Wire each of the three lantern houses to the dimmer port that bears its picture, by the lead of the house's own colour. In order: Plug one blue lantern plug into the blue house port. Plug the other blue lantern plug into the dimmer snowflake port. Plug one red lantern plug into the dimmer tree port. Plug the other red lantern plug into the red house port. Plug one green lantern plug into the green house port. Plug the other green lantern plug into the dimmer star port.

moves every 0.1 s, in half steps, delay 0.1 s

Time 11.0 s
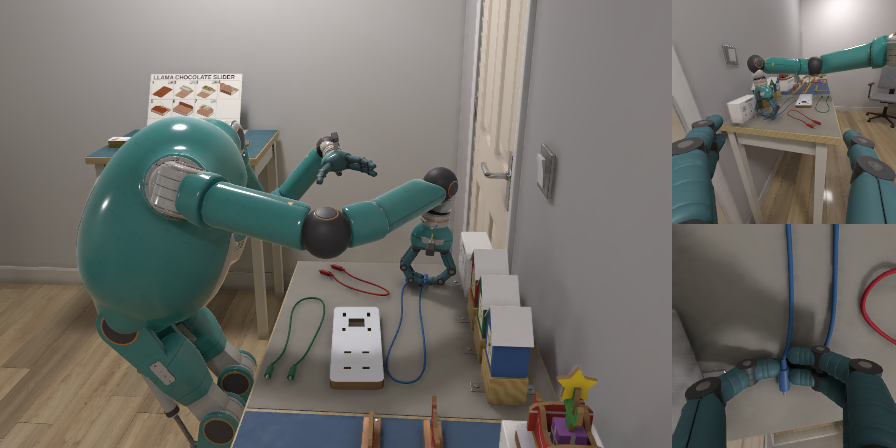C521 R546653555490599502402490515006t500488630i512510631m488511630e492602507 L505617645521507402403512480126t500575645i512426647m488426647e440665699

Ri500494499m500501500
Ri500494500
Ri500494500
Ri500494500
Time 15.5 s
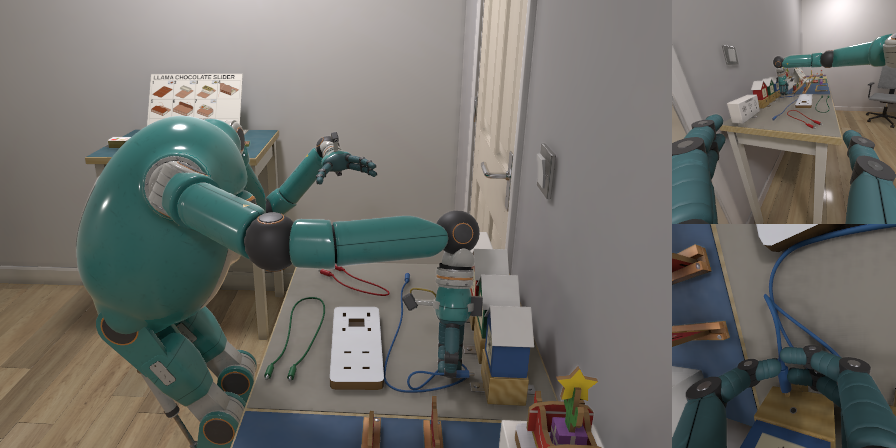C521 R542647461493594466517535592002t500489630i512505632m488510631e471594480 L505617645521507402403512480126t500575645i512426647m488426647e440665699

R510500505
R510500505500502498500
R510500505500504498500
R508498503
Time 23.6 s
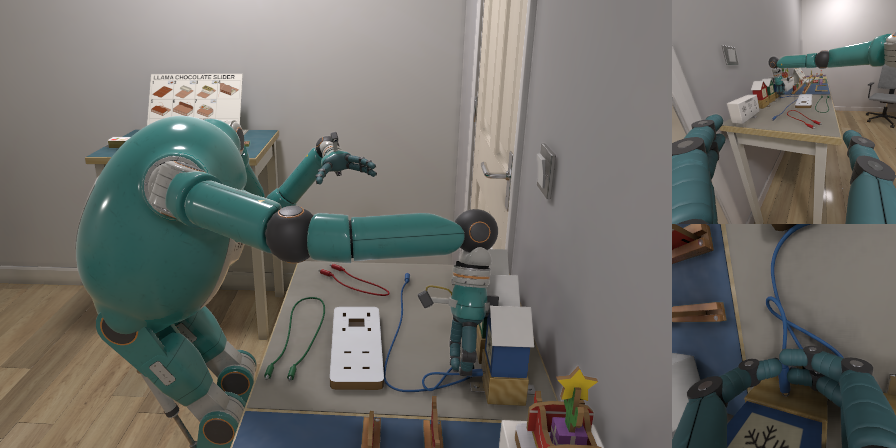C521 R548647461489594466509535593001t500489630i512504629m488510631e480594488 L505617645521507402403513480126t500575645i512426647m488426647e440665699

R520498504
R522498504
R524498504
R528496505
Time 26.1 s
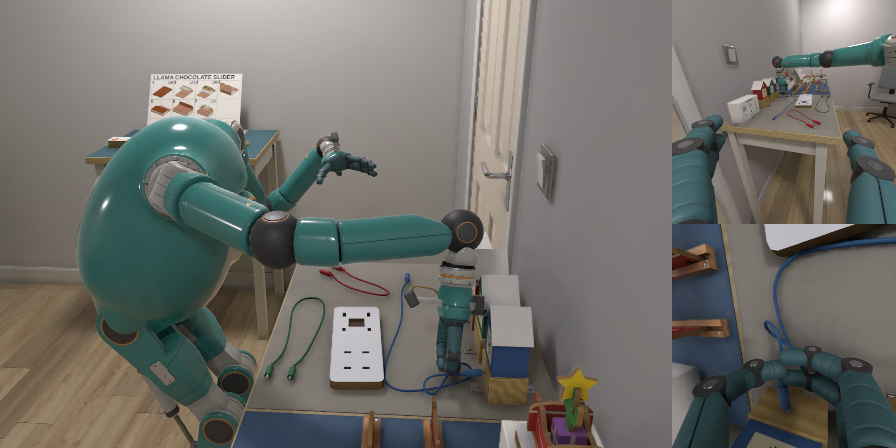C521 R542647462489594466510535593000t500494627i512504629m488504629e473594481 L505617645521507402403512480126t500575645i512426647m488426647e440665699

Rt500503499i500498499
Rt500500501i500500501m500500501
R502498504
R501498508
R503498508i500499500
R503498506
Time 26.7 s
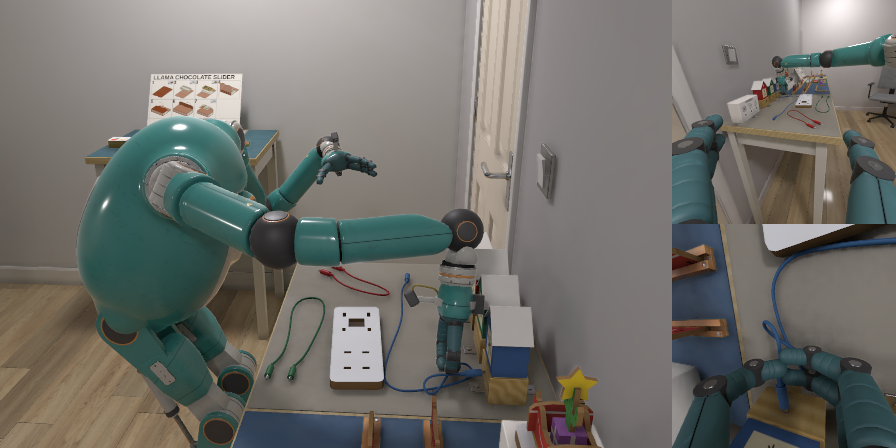C521 R542647463489594466510535593000t500494629i512504630m488505630e473594481 L505617645521507402403512480126t500575645i512426647m488426647e440665699

R506500503
R508500501
R508500501
R506500501
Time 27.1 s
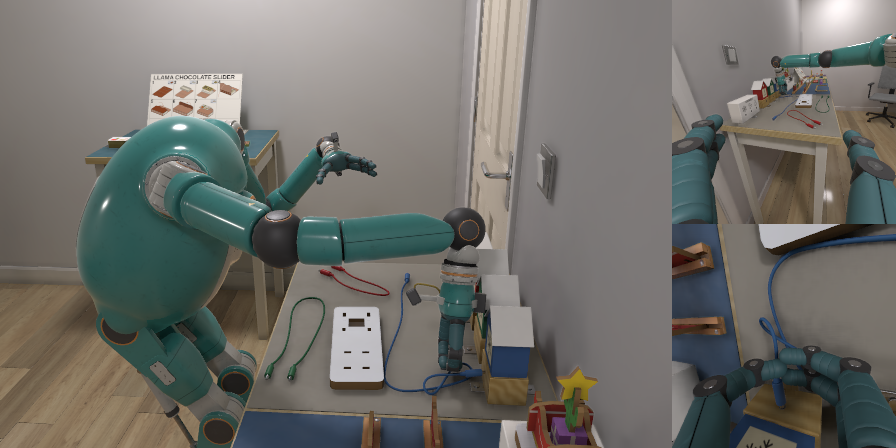C521 R544647463489594466510535593000t500494629i512504630m488505630e475594483 L505617645521507402403512480126t500575645i512426647m488426647e440665699

hold
hold
R500500500
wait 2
R500498500t500497500i500503500m500503500
R500496498500498498500t500491500i500510500m500509500
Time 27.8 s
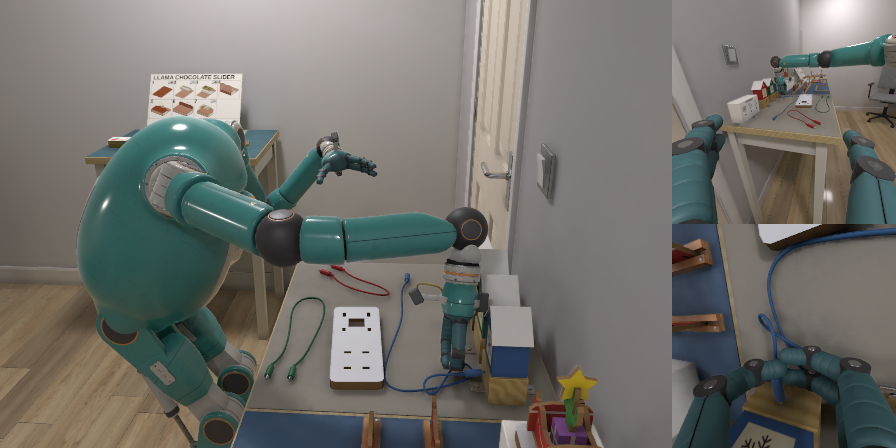C521 R544646463489594466510535593000t500494629i512504630m488505630e475594483 L505617645521507402403512480126t500575645i512426647m488426647e440665699

R498496496501496494500t500487501i500514500m500513500
R499496494501494492500m500512501
R501496492499492492500
R503498492499492492500
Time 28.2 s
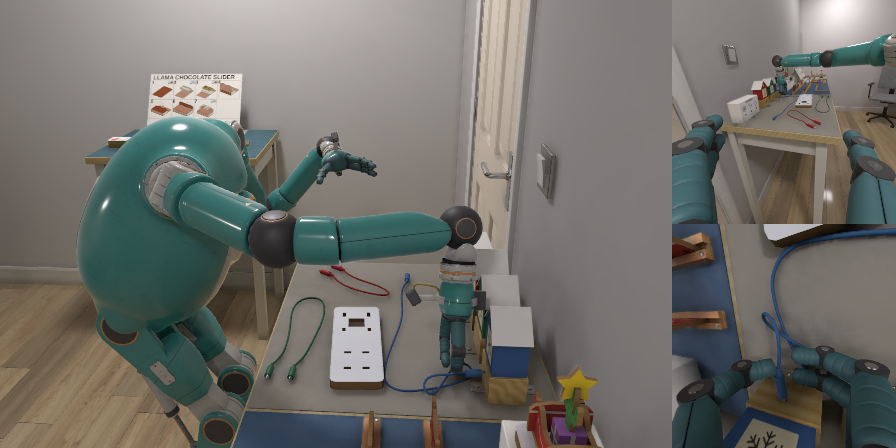C521 R544646462495594466507534594019t500481630i512517630m488517631e472593480 L505617645521507402403512480126t500575645i512426647m488426647e440665699

R505502492501494490500m500501500
R507504493501494490500i500501500
R509506493499494492500
R513510495499494494500
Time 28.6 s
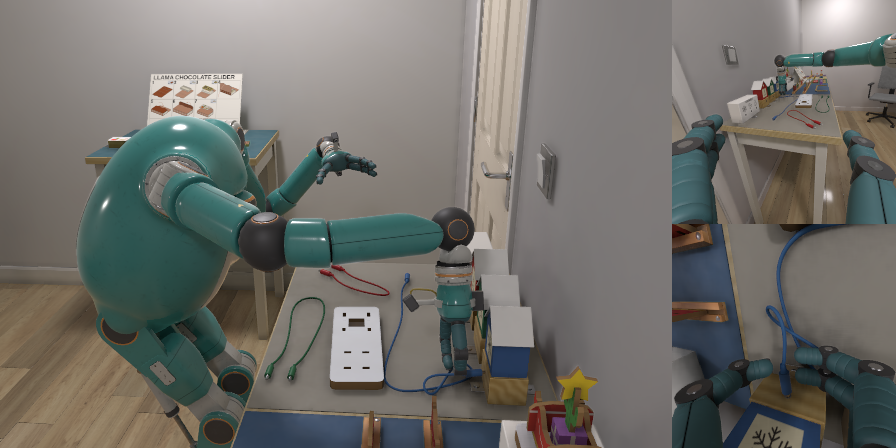C521 R546647460503594466505534594021t500480630i512518630m488518631e469594478 L505617645521507402403512480126t500575645i512426647m488426647e440665699

R512508497500496496500
R508508497
R504504498500500498500
hold
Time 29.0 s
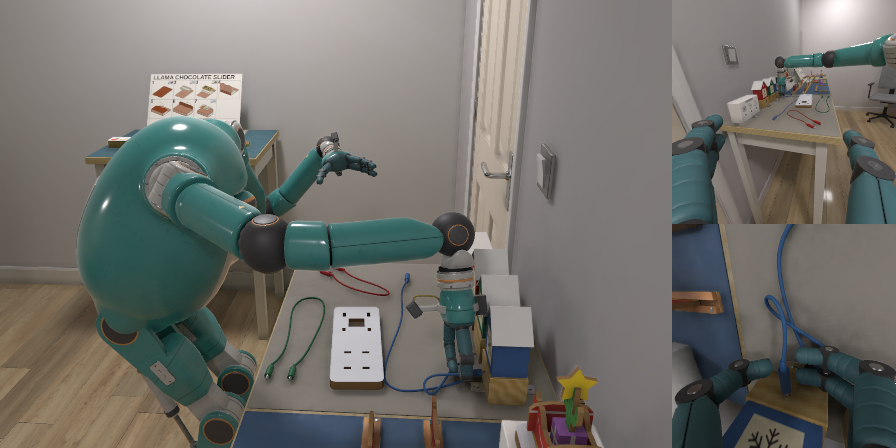C521 R548648460506594466504534594021t500480630i512518630m488518631e469594478 L505617645521507402403512480126t500575645i512426647m488426647e440665699

hold
hold
Rt500505500i500496500m500496500
Ri500495500m500495500
Rt500505500m500495500
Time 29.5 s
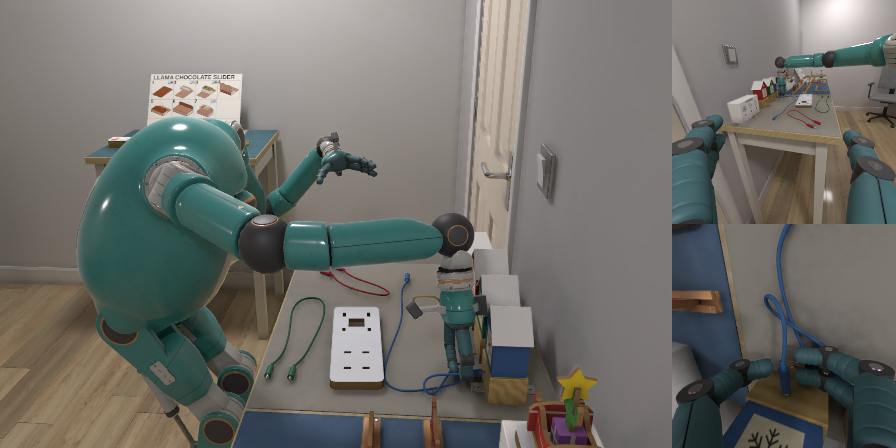C521 R548648460506594466504534594015t500484630i512516631m488516631e469594478 L505617645521507402403512480126t500575645i512426647m488426647e440665699

Rt500504500i500495500m500495500
Ri500495500m500495500
Rt500503500i500495500m500495500
Rt500501499i500495500m500500499
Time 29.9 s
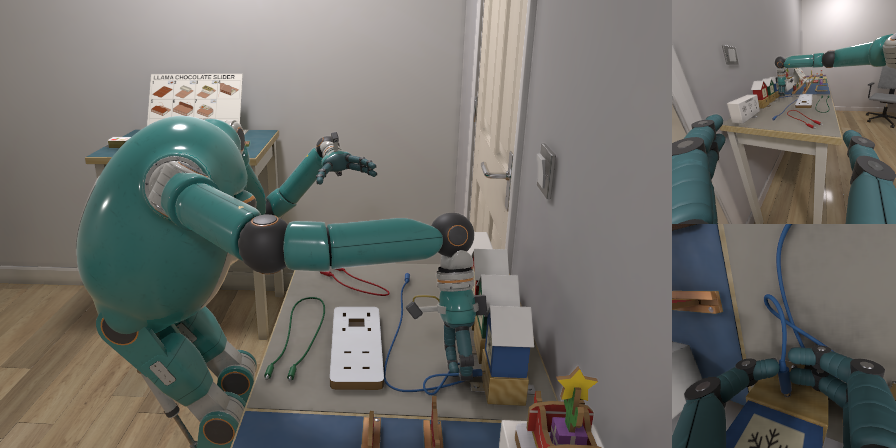C521 R548648460506594466504534594007t500487630i512511631m488512631e469594478 L505617645521507402403512480126t500575645i512426647m488426647e440665699

Rt500499499i500495500
Ri500495500
Ri500495500
Ri500495500
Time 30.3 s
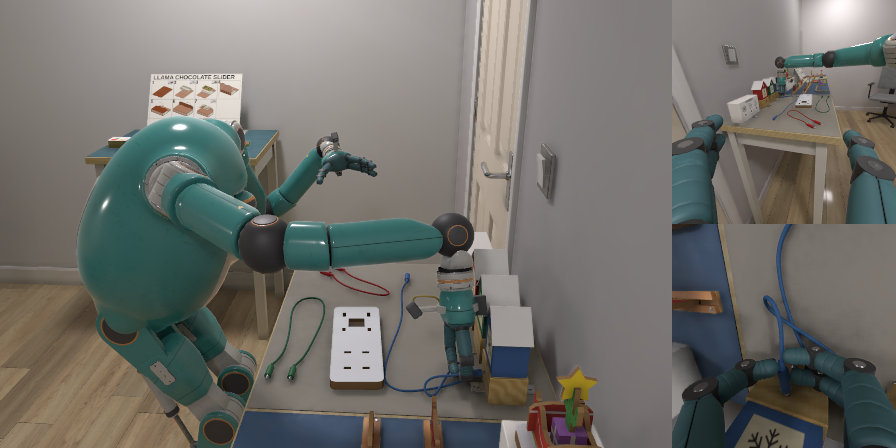C521 R548648460506594466504534594007t500486630i512506631m488512630e469594478 L505617645521507402403512480126t500575645i512426647m488426647e440665699

Ri500494500
Rt500504498i500497498m500498499
Rt500512493i500492494m500492496
Rt500519487i500487489m500486492
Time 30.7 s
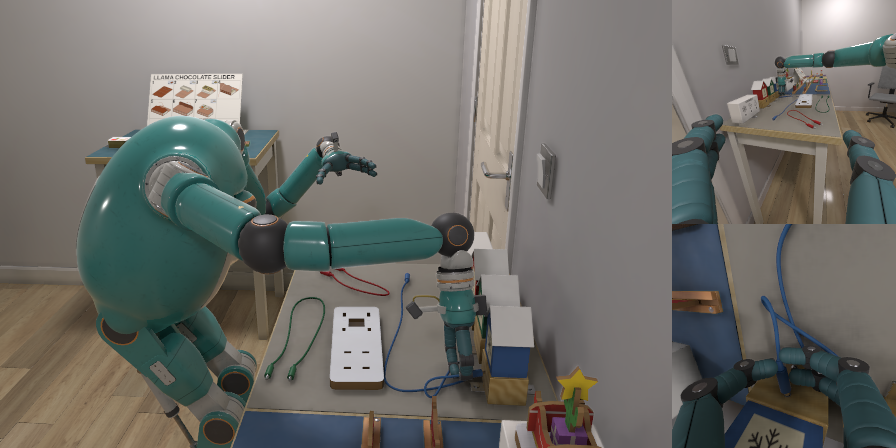C521 R548648460506594466505534594004t500487629i512504631m488511629e469594478 L505617645521507402403512480126t500575645i512426647m488426647e440665699

Rt500520487i500485489m500485492
hold
hold
Rt500518487i500484490m500485492
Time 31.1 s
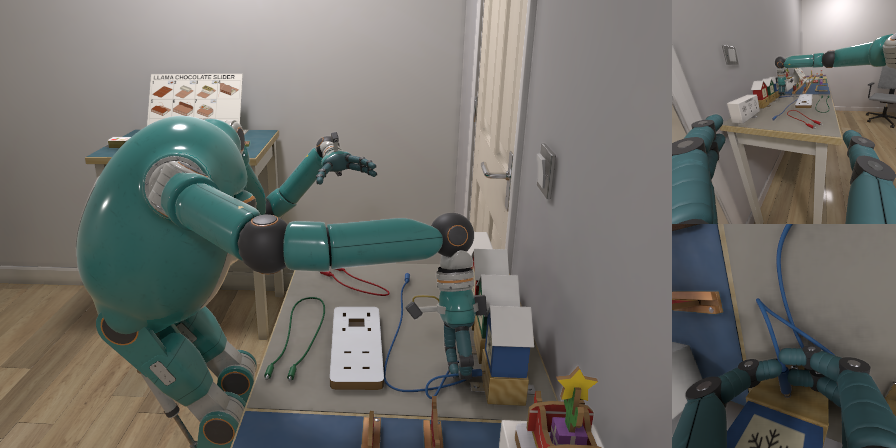C521 R548648460506594466504534594000t500489629i512504630m488510629e469594478 L505617645521507402403512480126t500575645i512426647m488426647e440665699

R502500500
Ri500484489
Ri500484489
hold
R502500502500506502500
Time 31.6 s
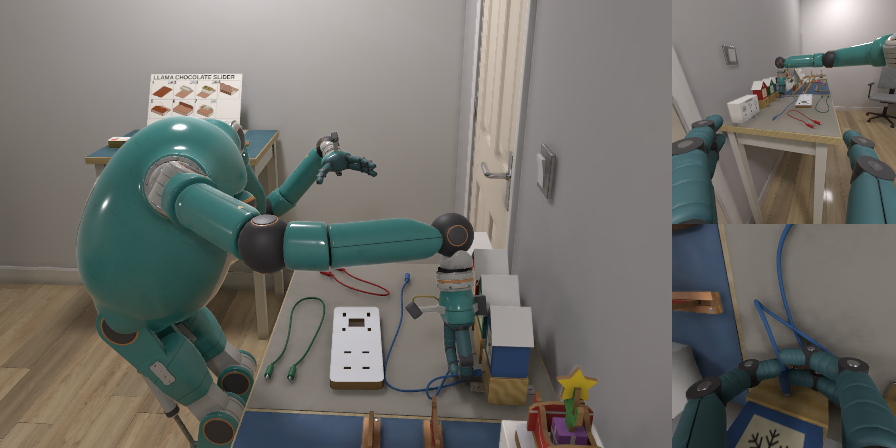C521 R548648460506594466504534594000t500489629i512503630m488510630e469594478 L505617645521507402403512480126t500575645i512426647m488426647e440665699

R502498504502514504500
R501498506501520506500
R501498506499522508500
R501498506499518506500
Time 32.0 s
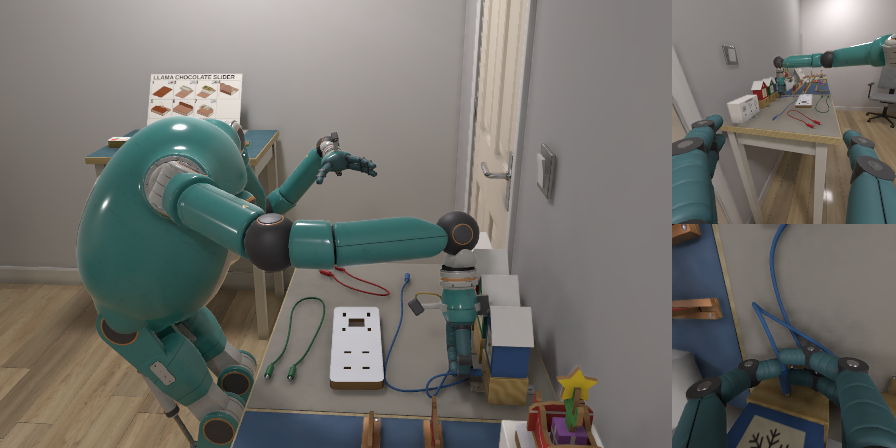C521 R547648461499594466513534593000t500489629i512503630m488510630e473595482 L505617645521507402403512480126t500575645i512426647m488426647e440665699

R502498504500512504500
R504500500500508502500
R506500499
R508500499
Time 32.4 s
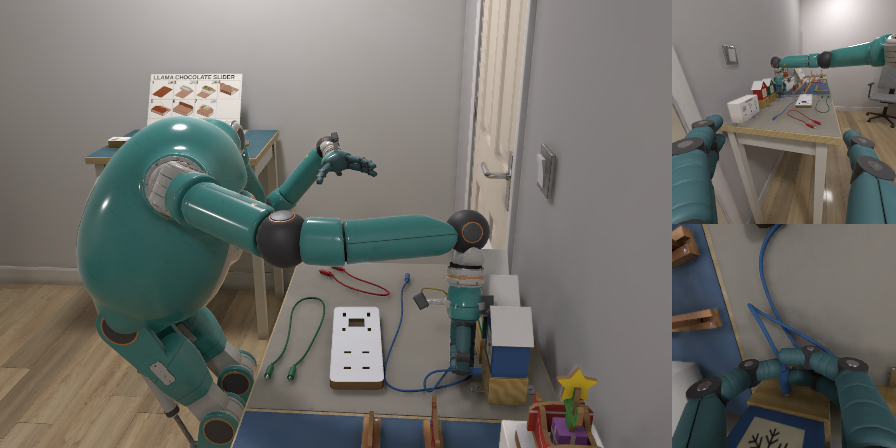C521 R547647462494594466520534592000t500489629i512503631m488510630e476595484 L505617645521507402403512480126t500575645i512426647m488426647e440665699

R510500499
hold
hold
R508498501
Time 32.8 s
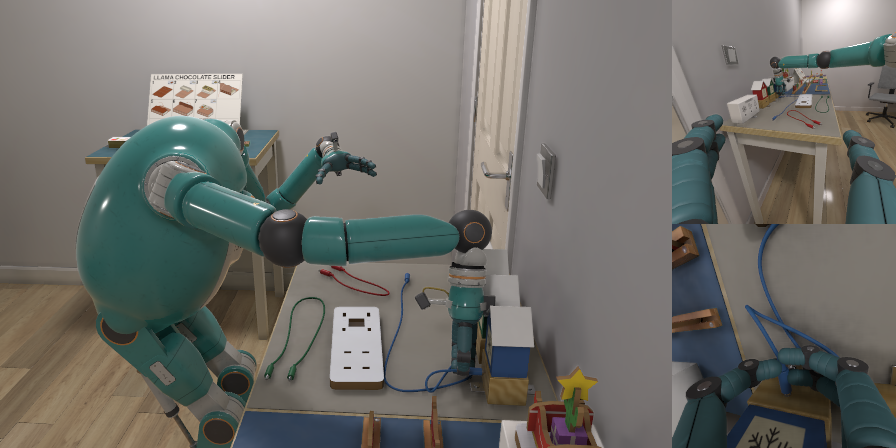C521 R548647462494594466520535592000t500489629i512503631m488510630e477595485 L505617645521507402403513480126t500575645i512426647m488426647e440665699

R512498501
R514498501
R516498502
R518498502
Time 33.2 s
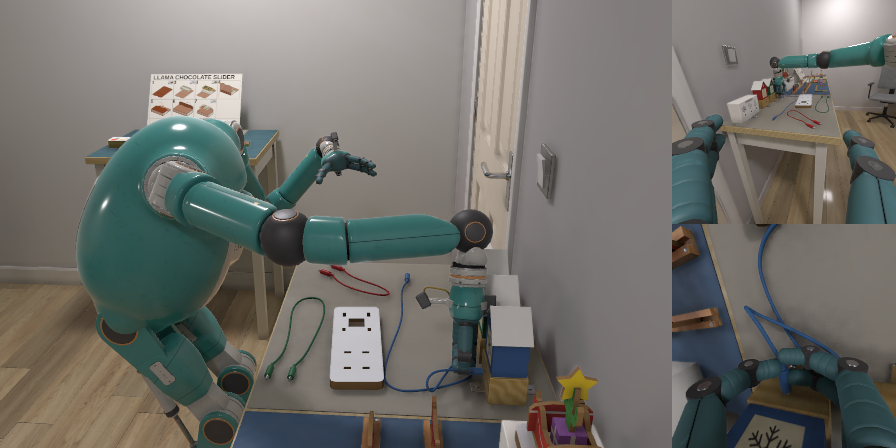C521 R548647462493594466520535592000t500489629i512502630m488510630e477595485 L505617645521507402403513480126t500575645i512426647m488426647e440665699

R520498502
R522498502
hold
R516498504t500519486i500484489m500484491
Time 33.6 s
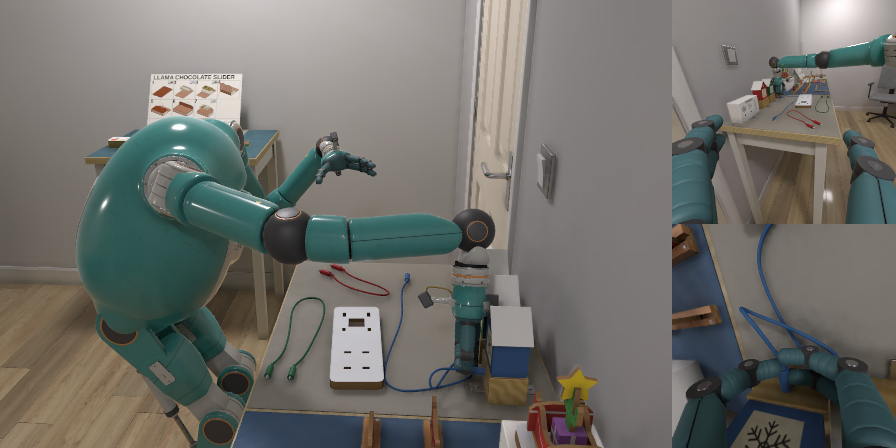C521 R549647462493594466520535592000t500489629i512502630m488510630e479595487 L505617645521507402403513480126t500575645i512426647m488426647e440665699

hold
hold
hold
hold
R518500502
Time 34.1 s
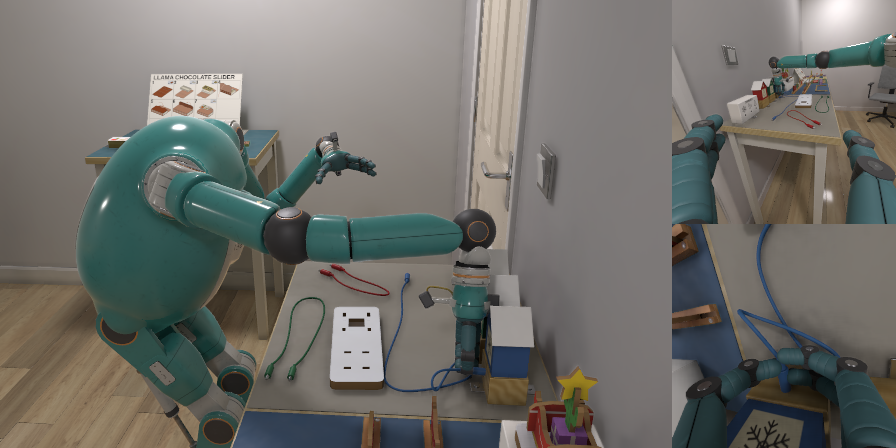C521 R549647462493594466520535592000t500489630i512502631m488510630e479595487 L505617645521507402403513480126t500575645i512426647m488426647e440665699

R520500502
R522502504
hold
hold
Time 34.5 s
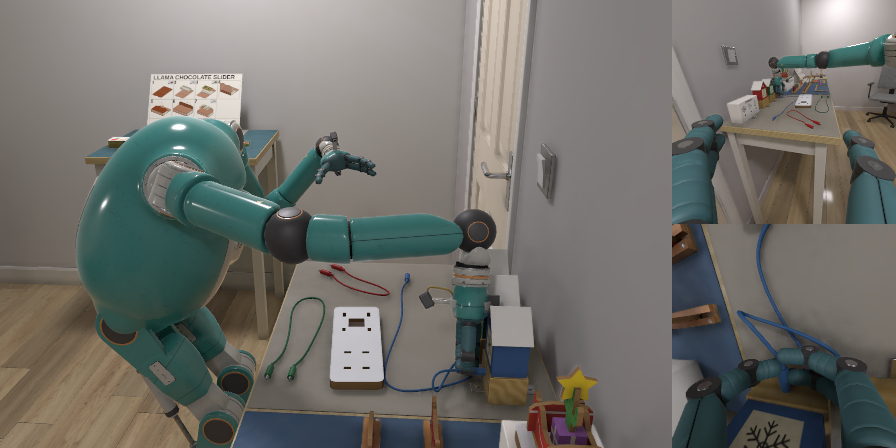C521 R549647462493594466520535592000t500489630i512502631m488510630e479595487 L505617645521507402403513480126t500575645i512426647m488426647e440665699

R516500504
R508500503
R502500502
R498500500
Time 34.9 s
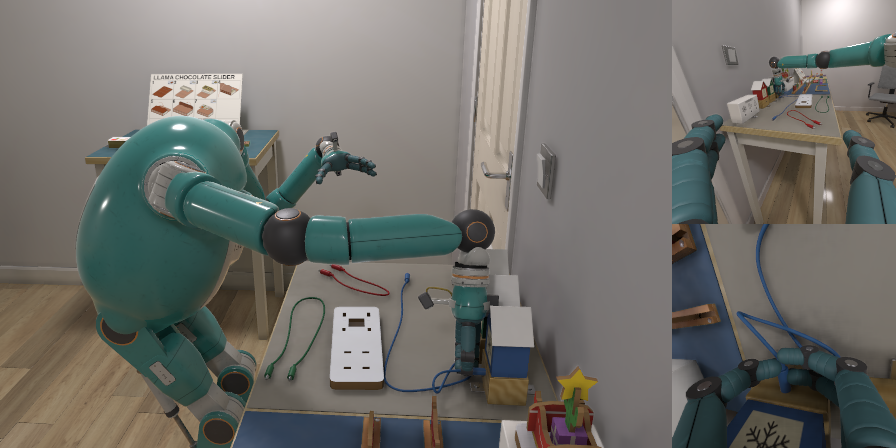C521 R549647462494594466520535592000t500489630i512502631m488509630e478595485 L505617645521507402403513480126t500575645i512426647m488426647e440665699

hold
R500500502
hold
hold
hold
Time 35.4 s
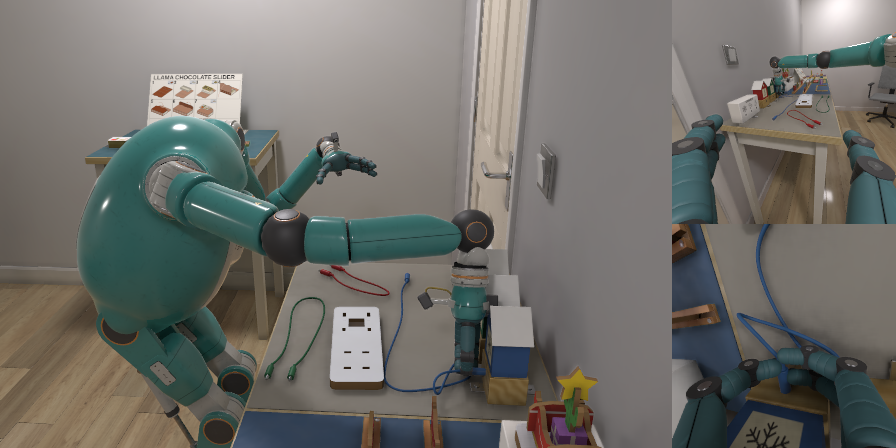C521 R549647462494594466520534592000t500489630i512502631m488509630e477595485 L506617645521507402403512480126t500575645i512426647m488426647e440665699

hold
hold
Rt500518487i500485488m500486491
Rt500513491i500491492m500490494
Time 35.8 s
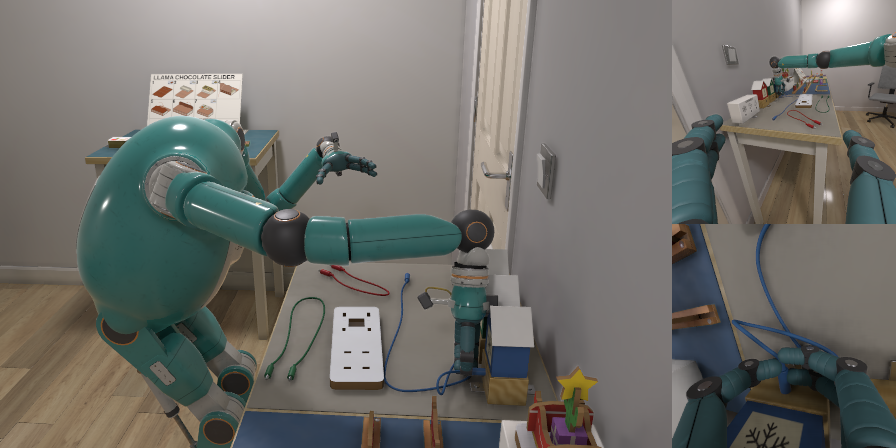C521 R549647462494594466520534592000t500489630i512503632m488509630e477595485 L505617645521507402403512480126t500575645i512426647m488426647e440665699

Rt500502497i500504497m500499498
Rt500495500i500512499m500506500
Rt500493501i500513499m500507500
Rt500493501i500512500m500506501
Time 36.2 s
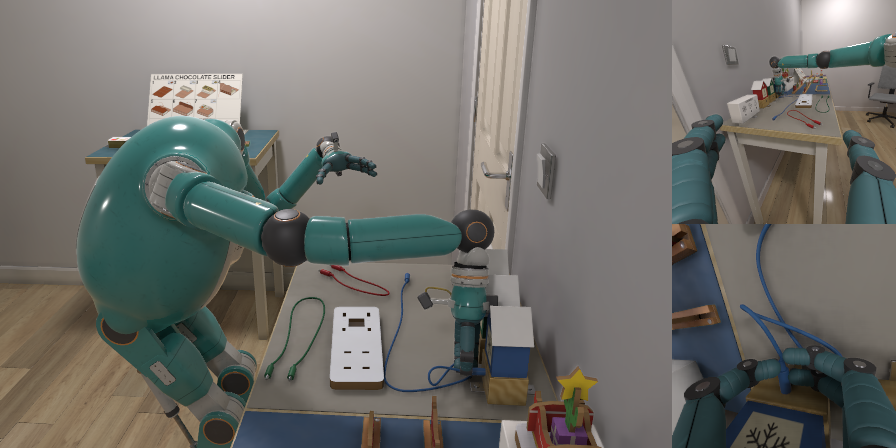C521 R549647462494594466520534592010t500486629i512511630m488513630e477595485 L505617645521507402403512480126t500575645i512426647m488426647e440665699

Rt500496500i500505500
Rt500499499m500501500
Rt500501500i500499500
Rt500501500
hold
R498500500
R498496502
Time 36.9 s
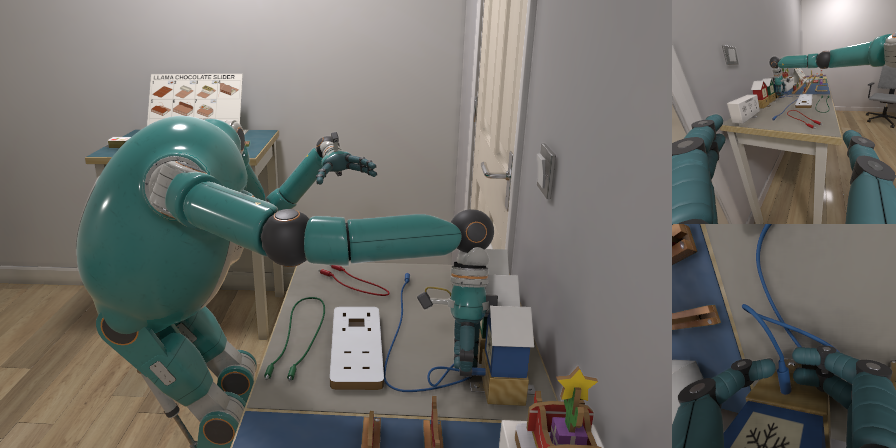C521 R549647462494594466520534592016t500483629i512516630m488516630e477595485 L505617645521507402403512480126t500575645i512426647m488426647e440665699

R491484511
R482472524500498500500
R473464552502494500500
R470464577502488500500
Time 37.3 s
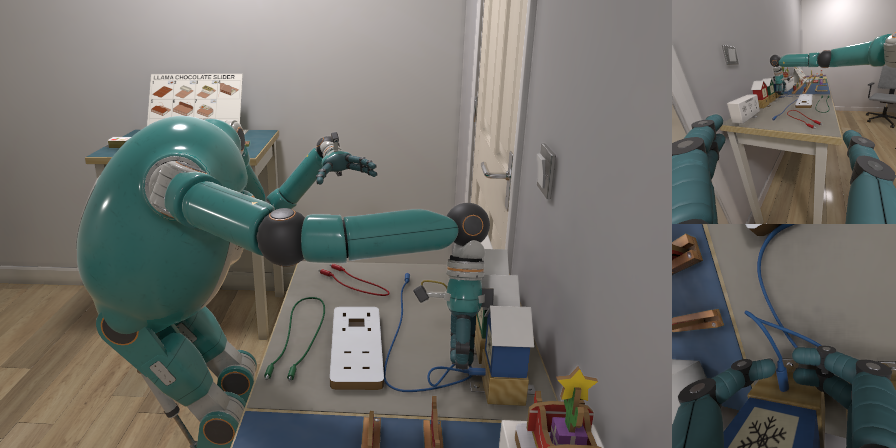C521 R546643466495594466519534592016t500483629i512516630m488516630e473593481 L506617645521507402403512480126t500575645i512426647m488426647e440665699

R472470598504472500500
R476478606506456501500
R481486609510444503500
R485492609510438505500
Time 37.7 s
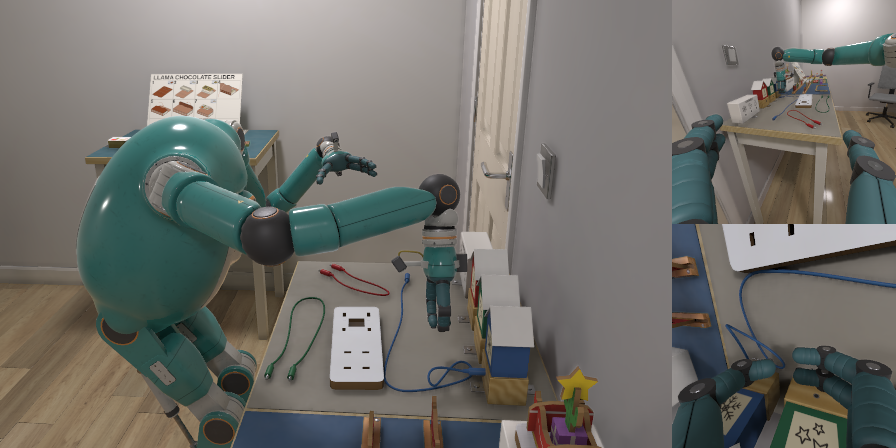C521 R541637486503595468496532595016t500483629i512516630m488516630e469591478 L505617645521507402403512480126t500575645i512426647m488426647e440665699

R489494607510434505500
R492496602510434505500
R494498598510434505500
R494502598509432507500
